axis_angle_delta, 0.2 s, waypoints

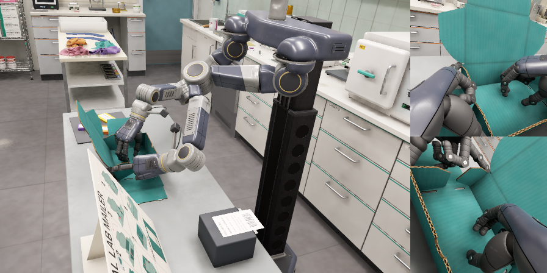R 549 -13 877, 0 0 -100, 79 62 0, 34, tips 15 24 124, 24 73 125, 6 73 125, -9 40 65, -21 40 59. L 532 100 902, 2 -76 -65, -100 2 -6, 96, tips 13 26 116, 20 -42 64, 5 -154 102, -10 -38 59, -20 -39 94. Base. Camera 692 1060 1519, -33 -83 -46, -94 34 7

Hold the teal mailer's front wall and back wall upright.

right position: -0.3 -0.1 -1.0; rotation: -0.60 0.79 0.08 1.0; gripper: 5.5; thumb: -0.1 -1.6 0.1; index: 0.1 0.7 0.1; middle: 0.0 0.2 0.1; ring: 0.0 0.0 0.0; little: 0.0 0.0 0.0
left position: 0.1 -0.1 0.0; rotation: 0.28 -0.32 -0.91 0.2; gripper: 9.6; thumb: 0.1 0.1 0.0; index: 0.0 0.0 0.0; middle: 0.3 -0.1 -0.1; ring: 0.0 -0.1 0.1; little: 0.1 0.0 -0.1
base: 0.0 0.0 0.0
